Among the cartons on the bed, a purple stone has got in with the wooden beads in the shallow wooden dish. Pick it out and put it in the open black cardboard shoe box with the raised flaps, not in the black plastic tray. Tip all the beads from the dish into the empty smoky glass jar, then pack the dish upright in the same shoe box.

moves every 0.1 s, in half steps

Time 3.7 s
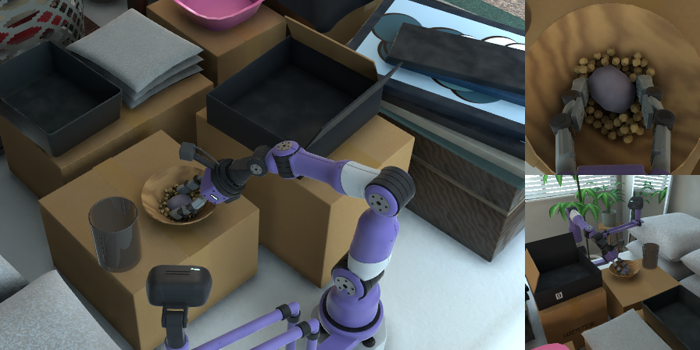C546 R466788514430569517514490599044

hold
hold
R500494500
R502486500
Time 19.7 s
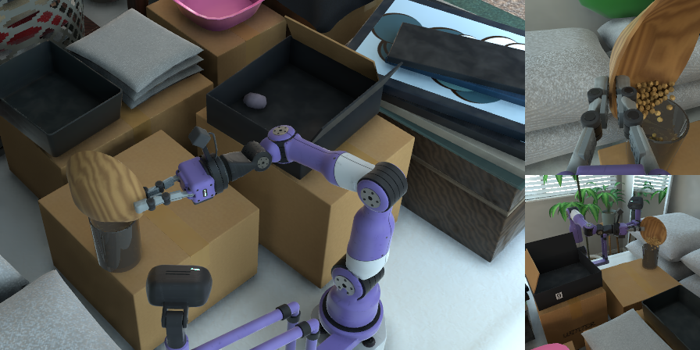C546 R454747477411505455455499589005

R501500504490504504500
R503498504490506504500
R503498504489506506500
R501500504489506506500
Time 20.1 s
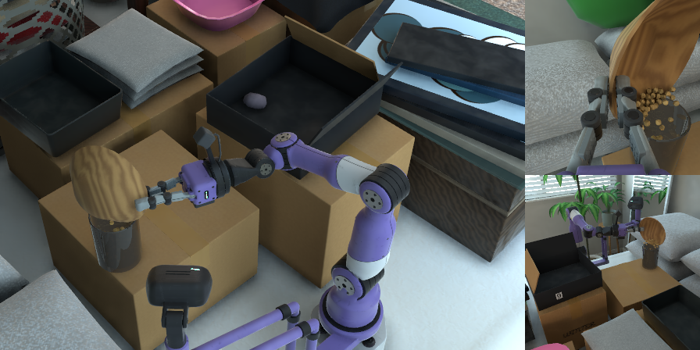C546 R454747478409499459459505591005

R501500506489506506500
R503500506487506508500
R503500508483508509500
R504500510481510509500
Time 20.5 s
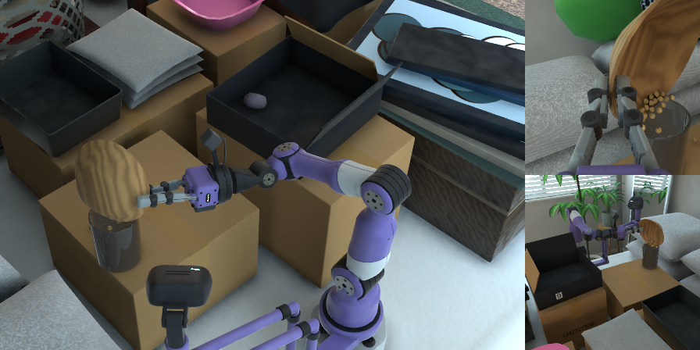C546 R455747479407489465464513592005

R505502507480512512500
R505502507478512514500
R507504507478512516500
R507504507478512516500
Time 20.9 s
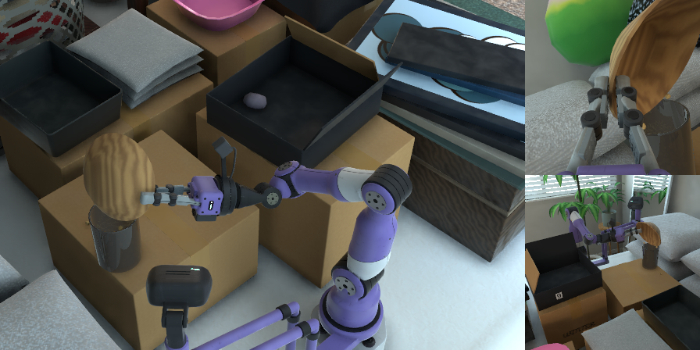C546 R457748481406474478471525592005

R505506505478512514500
R505506503482510513500
R504504501489506508500
R500502502496502503500
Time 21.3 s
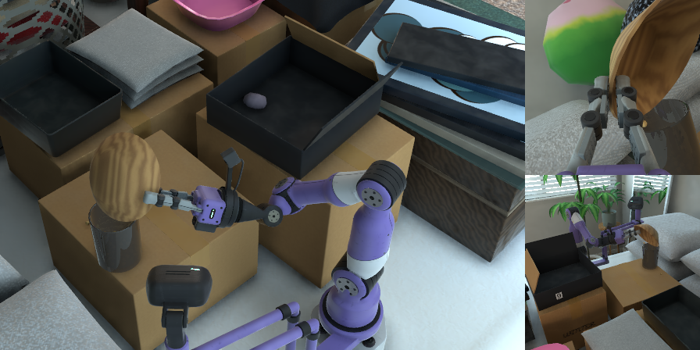C546 R458749482407465488475534591005

hold
hold
hold
hold
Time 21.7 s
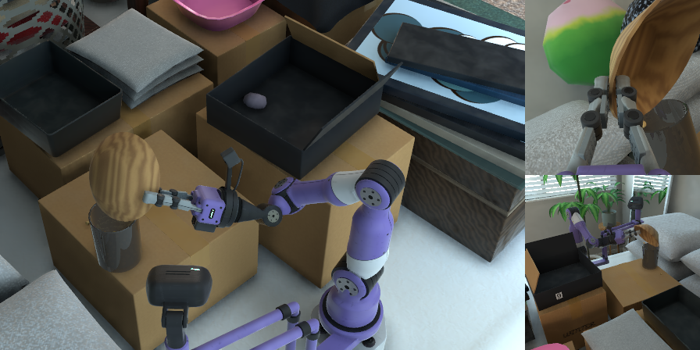C546 R457749482407465487475534591005

R497492496506496497500
R495486495513492492500
R495478495522490486500
R495472495530488483500
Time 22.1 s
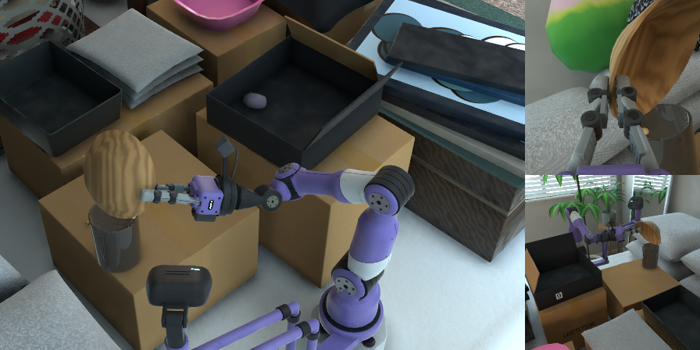C546 R456745481406475477471524592005

R501476504536496482500
R509484515538504484500
R516494524540514487500
R519500529541522491500
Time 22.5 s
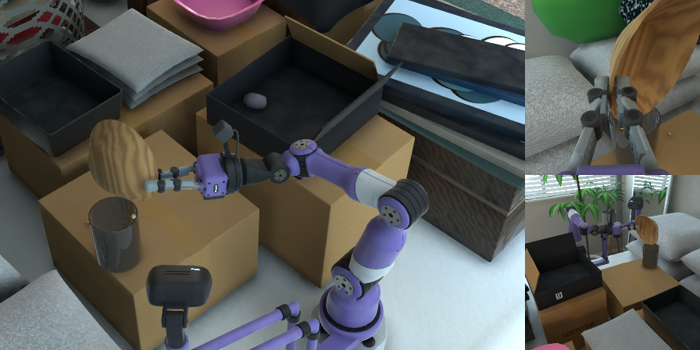C546 R459743485403494478478499598005

R522502533541524491500
R524504535541524489500
R524504535541526489500
R524502535540526487500
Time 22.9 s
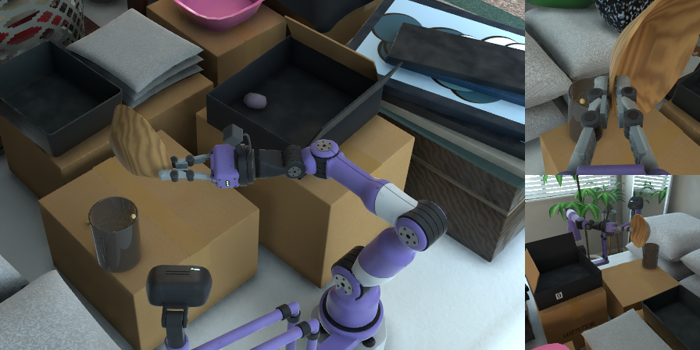C546 R464744492400507498496469595005

R524502536540526485500
R524504536538526484500
R527504538537526482500
R529502540537526480500
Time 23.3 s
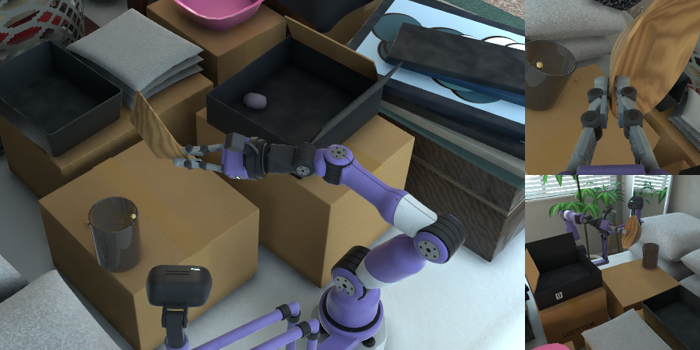C546 R470744501404518522507442581005

R529502540535526476500
R531504539533528476500
R533502541532530474500
R536504545530530473500
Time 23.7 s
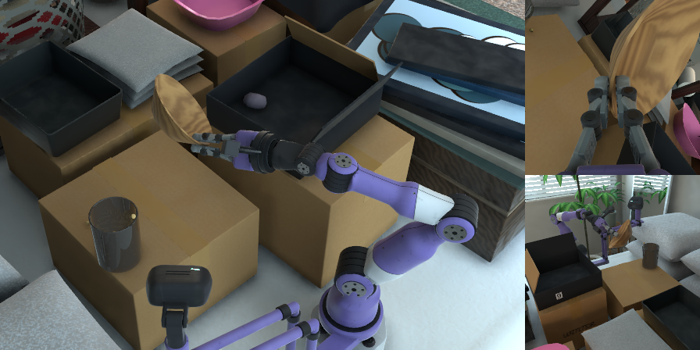C546 R478745510416528547510423563005

R536504545527530469500
R538504546525530467500
R540504546521532466500
R542504548519532466500
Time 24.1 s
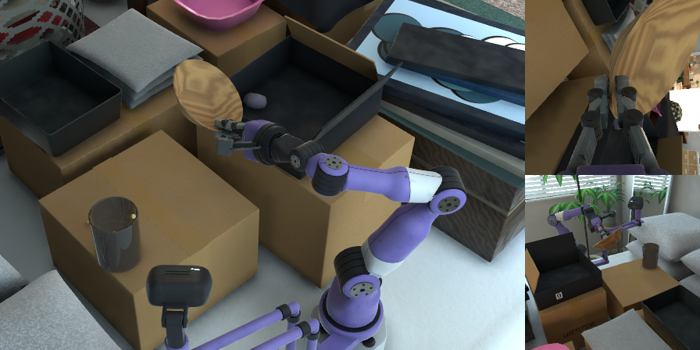C546 R487746520438537569502412548005

R547504549514532465500
R551504550508534464500
R557504551502534463500
R561506553496534464500
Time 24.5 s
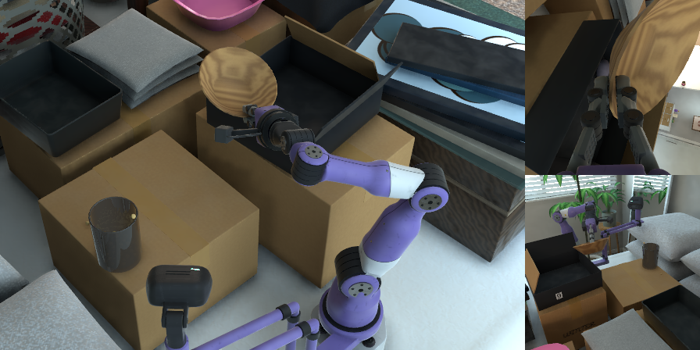C546 R499747531469548582489412547005

R570506553488532467500
R578506554481530471500
R585506551476528478500
R587506546473524484500
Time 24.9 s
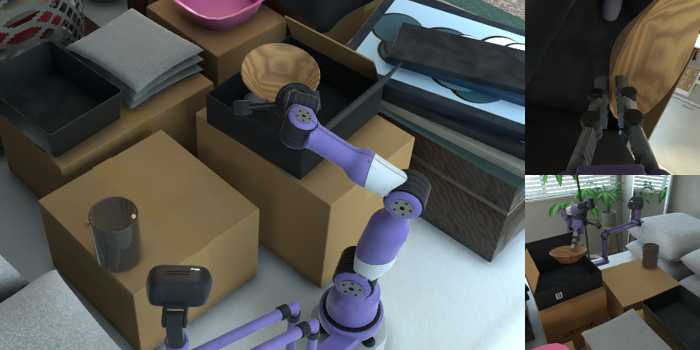C546 R517749542496565576485425564005

R576514542474522490500
R554526542479520495500
R523540541489522498500
R498552537496524499500
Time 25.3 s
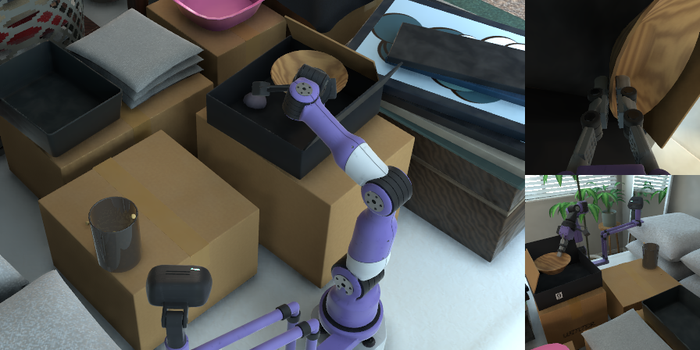C546 R526756551510575565496435576005

R486558535500524498500
R481556532502522498500
R484546523502514500500
R490536514502508500500
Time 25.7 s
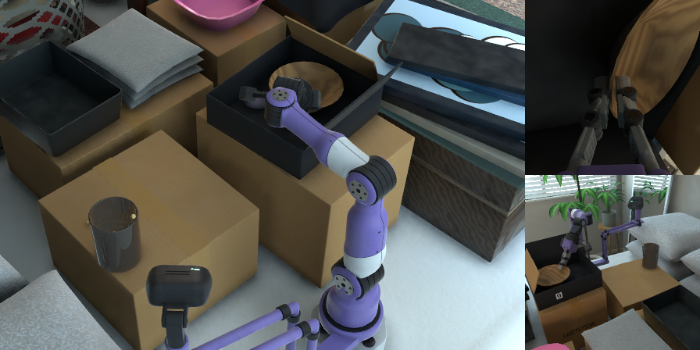C546 R523767557520575563506435576005

R495524507
R496514503500500500500
hold
hold
hold
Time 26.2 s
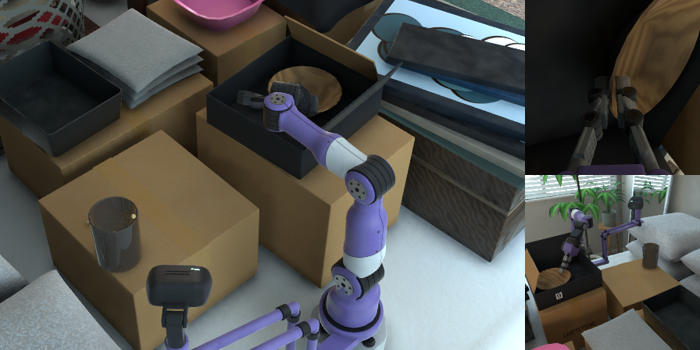C546 R523769557520576562507435576005

R500500500500500498517
hold
R500500500502500500500
hold
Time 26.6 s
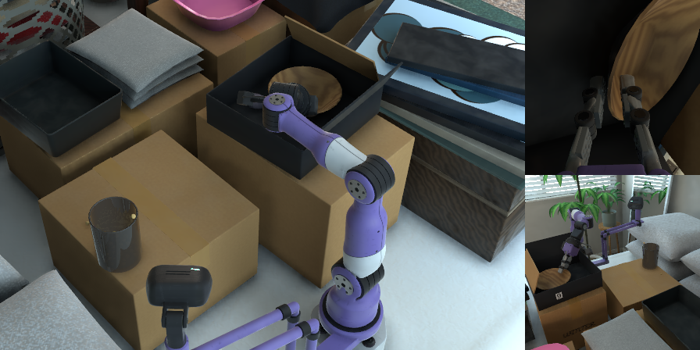C546 R523770557521575563506435576022

hold
hold
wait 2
R499494494
R498484486
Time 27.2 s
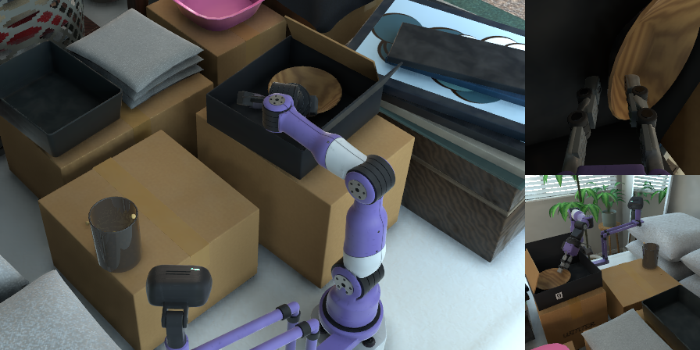C546 R523769557521575563506435576023

R488470476501498504500
R474458468500496510500
R458452464501494518500
R441450461502492526500
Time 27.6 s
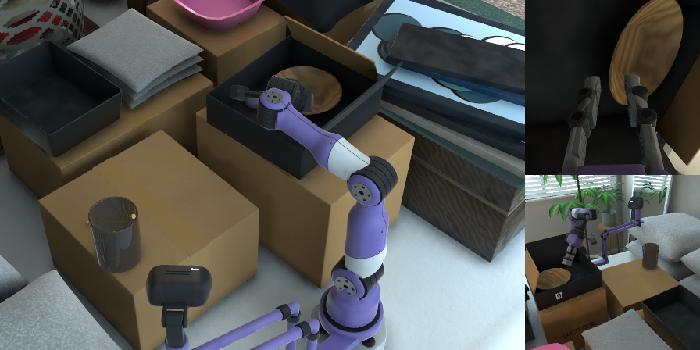C546 R517760550513576564509435575023

R428454457499490529500
R421460454497488531500
R417472451497488531500
R414482447495490529500
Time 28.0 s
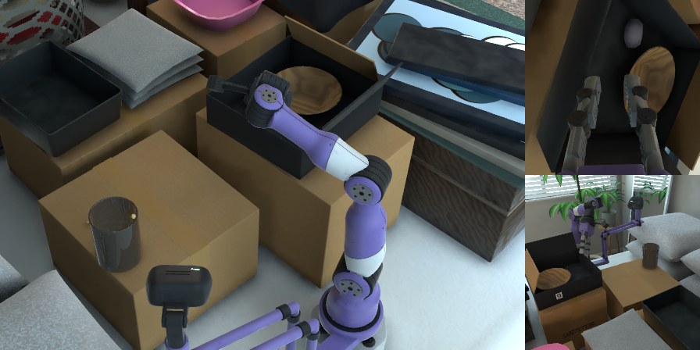C546 R500752540490577563517439577023

R414488445490490528500
R415492441488488528500
R418496437486488527500
R422500432486488525500
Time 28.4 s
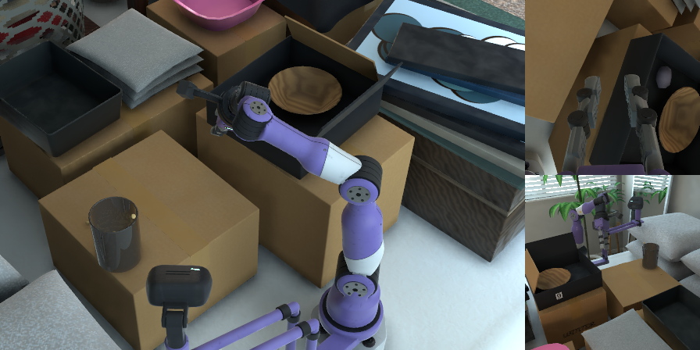C546 R482750527470577556523449583023

R425502427484488523500
R429502425481488521500
R432504420481490521500
R438504417481490519500
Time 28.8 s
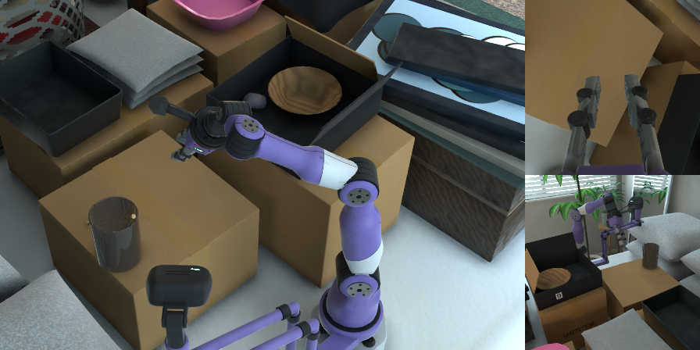C546 R466751510454577543524464590023

R443506412479488518500
R448508409476488516500
R455508412476488514500
R464508417478488512500
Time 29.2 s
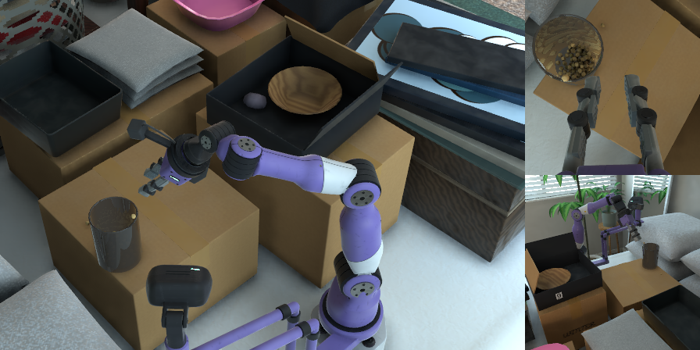C546 R454753491442577527519481596023

R475506435483492507500
R485504456488494504500
R492502477492496503500
hold
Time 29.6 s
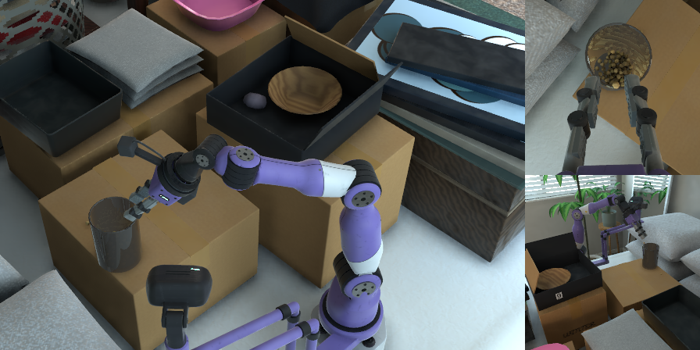C546 R451754481438577517516491598023

hold
R498504502500500500494
R497510505
R495518507
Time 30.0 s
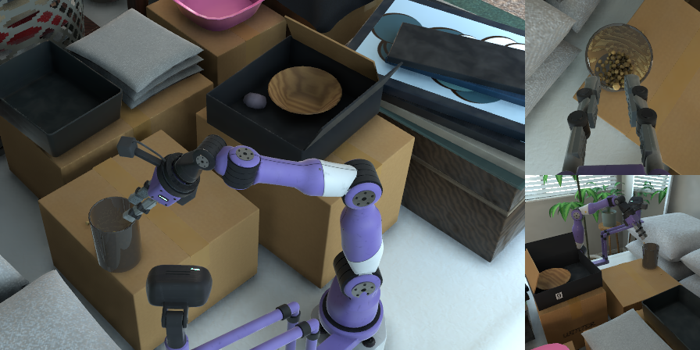C546 R450755482438577517516491598023

R495522507
R497520507
R498516502
R498512500
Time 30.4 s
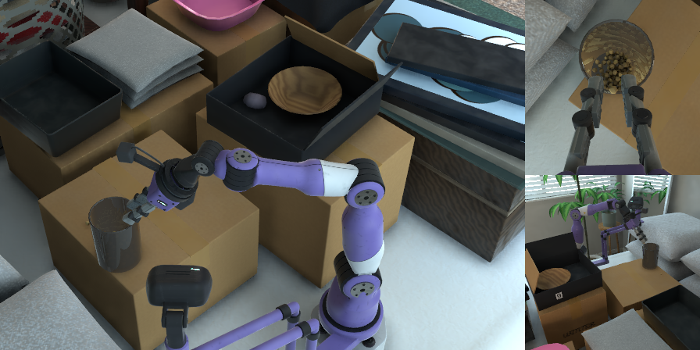C546 R449759483438577517516491598017

R500506500
hold
hold
R500502500500500500491
hold
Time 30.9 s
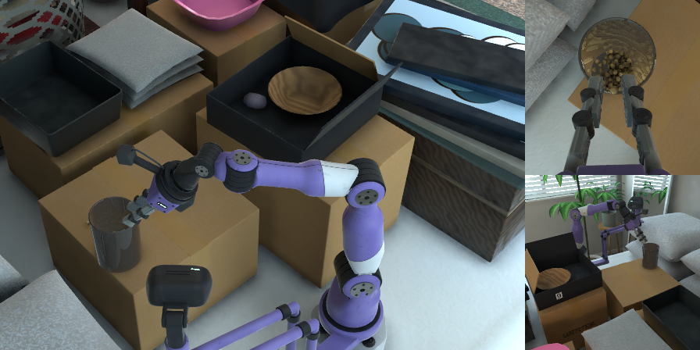C546 R449760483438577517516491598017

hold
hold
hold
hold
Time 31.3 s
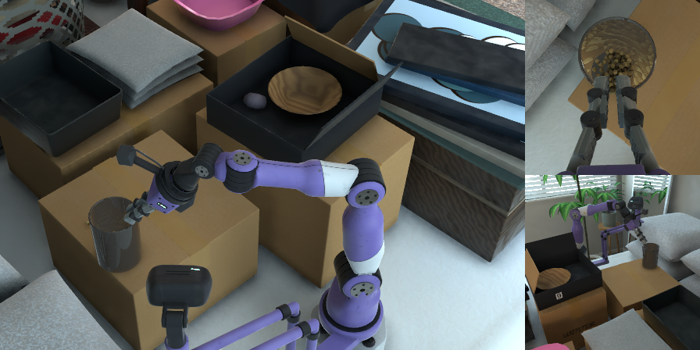C546 R449760483438577517516491598006

R496496503500498502500
R490492504502498502500
R481494507507498503500
R471500511511496506500
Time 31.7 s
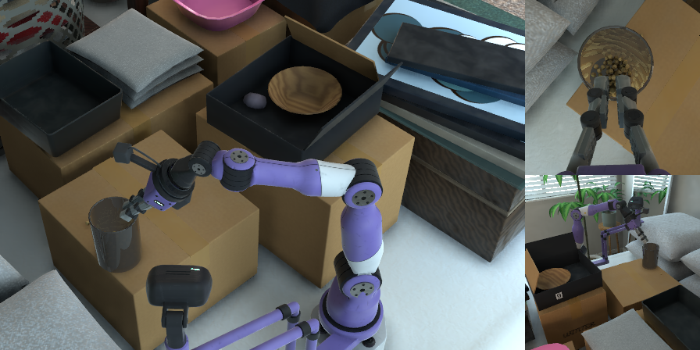C546 R447759484437575518514489598006

R471504511511494506500
R479506508507496505500
R488502504505498503500
hold
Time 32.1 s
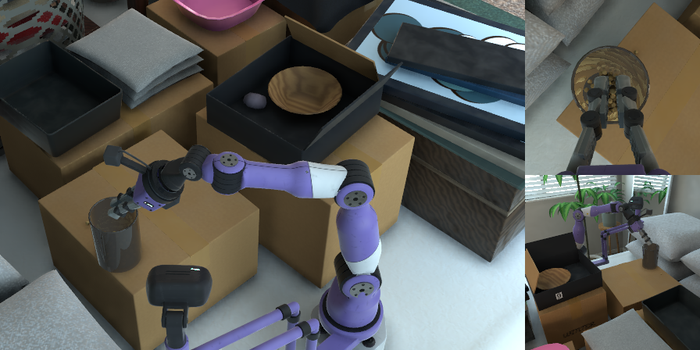C546 R442760485434572520512483598006

R500500500
hold
R500500500500500500517
hold
